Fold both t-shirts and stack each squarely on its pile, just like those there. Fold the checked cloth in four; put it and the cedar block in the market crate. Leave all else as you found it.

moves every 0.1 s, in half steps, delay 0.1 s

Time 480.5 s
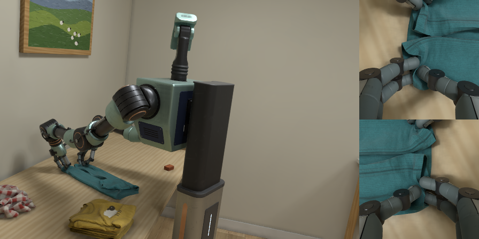C511 R392654669474591469422500563000t500494640i512508643m488511643e478599649 L376655650525591532578500437000t500507641i512492643m488490643e420592577

R506506492t500497503i500501502 L511506494t500504502
R506506492t500496503i500502502m500501502 L511508494t500505502i500496501m500497502
R508506491t500501500i500499500m500499501 L511508494t500505503i500496502m500495503
R508508494i500497500m500498501 L509508492t500501501i500499501m500498502
R508508494t500507497i500494498m500494499 L511508494t500493498i500506499m500503500
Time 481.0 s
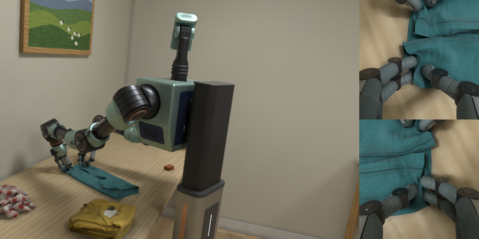C511 R393654668474591469422499563001t500492642i512509644m488512644e478600648 L377654649525591532578501437009t500513644i512488646m488487645e421594577

R508508494t500508497i500493498m500493499 L511508494t500486494i500512496m500509498
R509508492t500513494i500489495m500488496 L512508493t500481490i500516493m500516494
R509508492t500513494i500489495m500488496 L511508491t500484492i500513494m500515495
R511506494t500515492i500487494m500487495 L509506492t500485492i500514494m500514495
R511506494t500515491i500486493m500486495 L509506492t500485492
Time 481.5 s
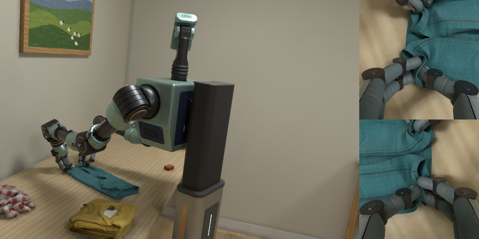C511 R394654667474591469422499563000t500496641i512506644m488508643e479602647 L378655648525591532578501437000t500504641i512495644m488491644e423596576

R508508494t500515491 Lt500485491i500514493m500515494
Ri500486493 L508508494t500484491
Li500514493
Rt500516491
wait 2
R506500495 L506502495
R509492492497500500500m500486495 L509492492500500497500m500516494
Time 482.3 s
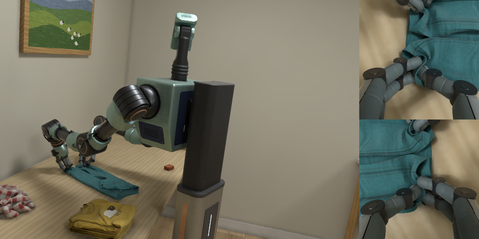C511 R394654667474591469422499563000t500496642i512506644m488508643e480602647 L379655648525591532578501437000t500504641i512495644m488491644e423597576

R511480491i500486493m500485494 L511478491502500496500
R512466493497500503500t500514492i500487494m500487495 L511464491505500496500t500486492i500513494m500514494
R515458490495500504500t500508496i500496499m500491497 L514458489505500496500t500491496i500508497m500509497
R517458489495500504500t500503499i500501502m500495499 L514460486505500496500t500496499i500504499m500505499
R516458487495500504500 L516460487505500496500i500505498
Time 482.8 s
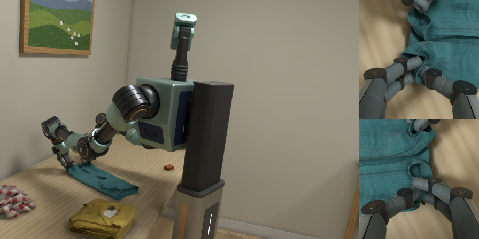C511 R397648665472590466422500563000t500496642i512501642m488508645e482605645 L381648646528590534578500437000t500504642i512495645m488491645e426600573

R516460487495498504500t500505498i500499500m500494498 L517460486503500495500t500494498m500506498
R517462486494498502500 L519460485503500495500m500507497
R519462485494500502500 L517462483505500496500i500506497
R521464485495500504500m500493498 L519462485505502496500
R520464484494500505500 L520466484506502495500
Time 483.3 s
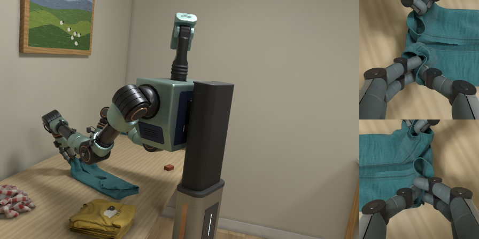C511 R400639662470588463422500563000t500496643i512501643m488508645e484607643 L385639643530588537578500437000t500504643i512495645m488491646e428603572

R516472487 L516474487
R511482491t500506497i500498499 L512482490502500496500
R506490495497500500500 L507490497
L503496497
hold
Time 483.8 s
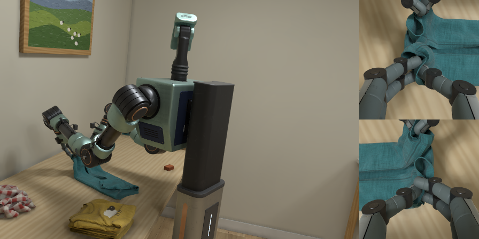C511 R404633659468586460422501563000t500496643i512501643m488508645e486609642 L388633640533586540578499437000t500504643i512495645m488491645e429605570

hold
hold
hold
B493500500
B482501500
B468502500
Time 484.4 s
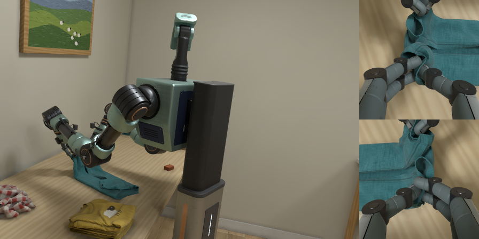C511 R405634658469586459422502563000t500496643i512501643m488508645e488609640 L389634639534586539577498437000t500504643i512495645m488491645e432605568

B458503500
B447504499
B440504499
B435504500
B434504500
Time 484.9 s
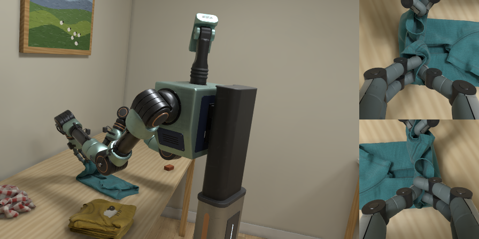C511 R428633640468586460422501563000t500496643i512501643m488508645e510609623 L412633621534586539577499437000t500504643i512495645m488491646e453605551

B435504500
B439504499
B445504500
B453504500
B463503500
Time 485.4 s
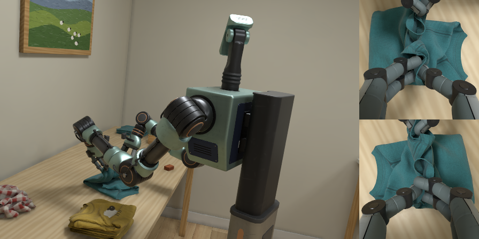C511 R450633623468586460422501563000t500496643i512501643m488508645e530608607 L434633603533586540577499437000t500504643i512495645m488491645e473605535

B476501499
B489500500
hold
hold
hold
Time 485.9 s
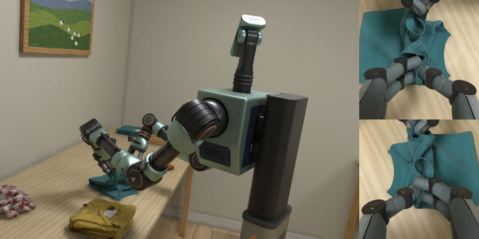C511 R456633618468586459422501563000t500496643i512501643m488508645e538608601 L440633599534586539577499437000t500504643i512495645m488491645e481605528

hold
hold
hold
hold
hold
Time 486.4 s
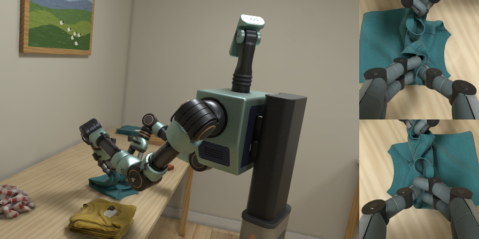C511 R456633618468586460422501563000t500496643i512501643m488508645e539609600 L441633598533586539577499437000t500504643i512495645m488491646e482605528

hold
hold
hold
R502502499 L498502501
R502508499 L495508504
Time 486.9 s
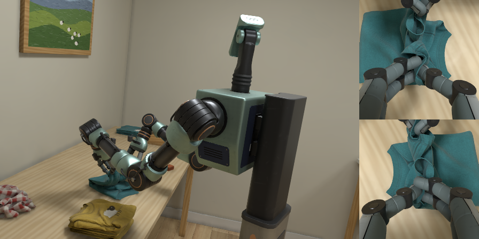C511 R456633618468586460422501563000t500496643i512501643m488508645e539609600 L441633599534586539577499437000t500504643i512495645m488491645e482605528

R503514500 L489514506
R503518500 L488516504
R504522499 L493518503
R506524498 L498522501
R509524498500500503500 L503524497
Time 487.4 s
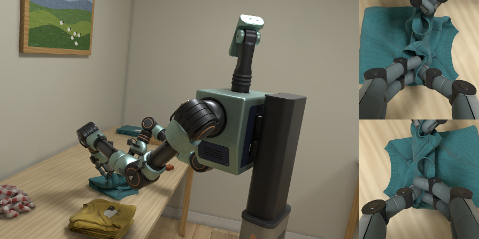C511 R457638618468586459422501563000t500496643i512501643m488508645e540610600 L438638600534586539577499437000t500504643i512495645m488491645e480604528

R512522496498500504500 L503524495
R512522493 L505522493
R511522491497500503500 L506522495
R509518492 L508520494
R509514495500500503500 L508514494
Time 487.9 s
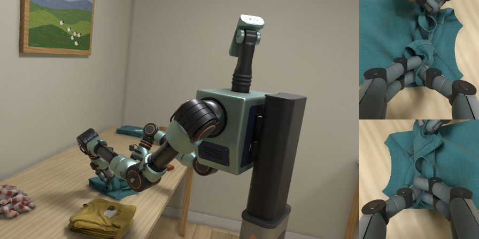C511 R459645616466584458422501563000t500496643i512501643m488508645e544613599 L439645599534586539577499437000t500504643i512495645m488491645e482606527

R507506497
L503500497
hold
hold
hold
hold
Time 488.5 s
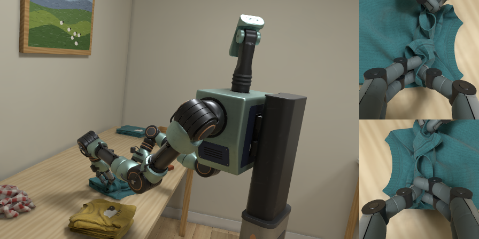C511 R460646616466584458422500563000t500496643i512501643m488508645e546613598 L440646598534586539577499437000t500504643i512495645m488491645e482606526

R503502497498500501500 L503502497
R505506496496500501500 L505504496503500500500
R506508495494500502500 L506506495
R506506495495500504500 L508506494503498500500
R507504497t500503499i500501501m500495499 L508504494t500497498i500504498m500505498
R507500497t500496501i500507502m500501500 L506500495t500504501i500497500m500499500
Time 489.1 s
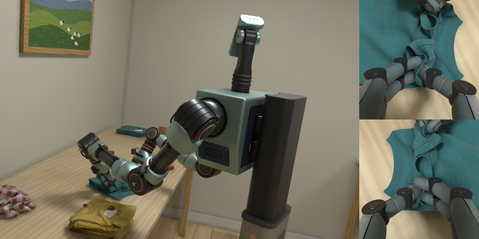C511 R461647615464582455422501563000t500496643i512501643m488508645e547614599 L440647598533585541578500437000t500504643i512495645m488491645e483608525

R506498495t500491502i500511503m500505501 L506498495t500509502i500492501m500496501
R506498495t500491503m500505501 L506498495502500499500t500510502i500491501m500495501
R508498494498500501500t500490502i500510502m500508501 L508498494t500510502i500491501m500493501
R508498494t500495501i500506501m500505500 L506498492t500506501
R508498494t500494500i500507500m500506500 L508496494t500505500i500495500m500495500
